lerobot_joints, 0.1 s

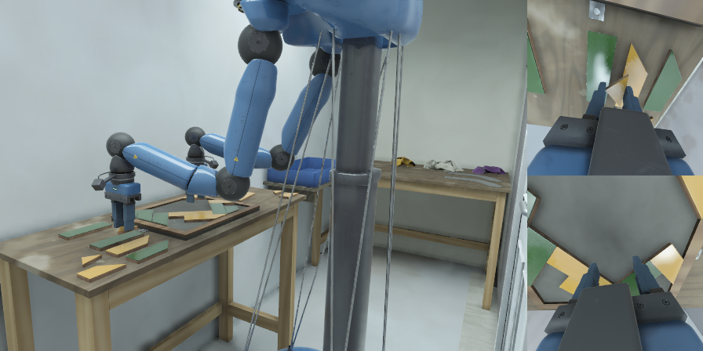R joints -31 18 91 0 -109 22, 471 23 49, 0 1 -100, 16 -99 -1, 62. L joints 27 5 108 0 -113 -117, 416 388 49, 1 1 -100, -100 0 -1, 33. Torso joints 746. Base. Camera -450 1064 388, 51 -84 -18, -85 -52 2
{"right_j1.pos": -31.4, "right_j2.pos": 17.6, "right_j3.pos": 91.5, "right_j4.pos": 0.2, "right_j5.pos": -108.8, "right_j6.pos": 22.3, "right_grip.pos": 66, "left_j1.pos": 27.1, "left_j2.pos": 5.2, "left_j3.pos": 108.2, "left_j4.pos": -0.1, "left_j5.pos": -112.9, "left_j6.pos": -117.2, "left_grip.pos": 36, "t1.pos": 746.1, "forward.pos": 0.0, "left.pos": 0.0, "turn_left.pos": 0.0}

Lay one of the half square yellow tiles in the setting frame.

{"right_j1.pos": -24.0, "right_j2.pos": 12.4, "right_j3.pos": 98.7, "right_j4.pos": -0.2, "right_j5.pos": -111.1, "right_j6.pos": -7.2, "right_grip.pos": 66, "left_j1.pos": 19.4, "left_j2.pos": -0.9, "left_j3.pos": 115.1, "left_j4.pos": 0.2, "left_j5.pos": -114.0, "left_j6.pos": -109.3, "left_grip.pos": 25, "t1.pos": 746.2, "forward.pos": 0.0, "left.pos": 0.2, "turn_left.pos": 0.0}
